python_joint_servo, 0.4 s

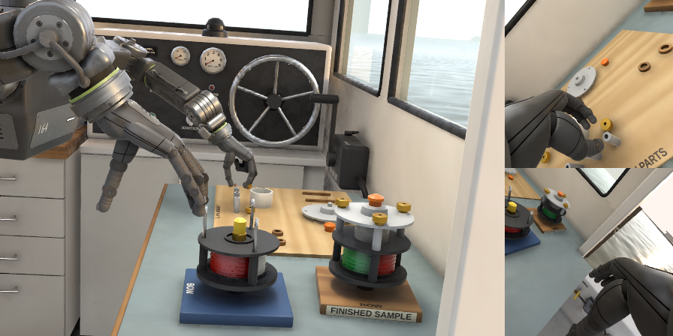R joints 131 99 -113 111 95 -72 -7, 423 -439 269, 0 0 -100, 94 34 0, 81, tips 13 -10 103, 18 89 104, 3 90 105, -11 90 102, -24 88 86. L joints 102 94 -125 127 41 -50 63, 415 384 85, 0 0 -100, -98 -17 0, 22, tips 13 -22 105, 20 -57 105, 5 -57 106, -8 -34 56, -18 -33 51. Torso joints 773. Base. Camera 596 -1068 467, -10 97 -23, 99 12 7
right.servo_j([2.294, 1.731, -1.968, 1.932, 1.663, -1.264, -0.119])
right.gripper.move(0.081)
right.move_thumb(0.013, -0.010, 0.103)
right.move_index(0.018, 0.089, 0.104)
right.move_middle(0.003, 0.090, 0.105)
right.move_ring(-0.011, 0.090, 0.102)
right.move_little(-0.024, 0.088, 0.086)
left.servo_j([1.785, 1.638, -2.185, 2.217, 0.712, -0.875, 1.100])
left.gripper.move(0.022)
left.move_thumb(0.013, -0.022, 0.105)
left.move_index(0.020, -0.057, 0.105)
left.move_middle(0.005, -0.057, 0.106)
left.move_ring(-0.008, -0.034, 0.056)
left.move_little(-0.018, -0.033, 0.051)
torso.move(0.773)
base.move(0.000, 0.000, 0.000)

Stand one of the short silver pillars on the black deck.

left.servo_j([1.734, 1.584, -2.232, 2.180, 0.608, -0.818, 1.210])
left.move_thumb(0.013, -0.024, 0.105)
left.move_index(0.020, -0.056, 0.105)
left.move_middle(0.005, -0.055, 0.106)
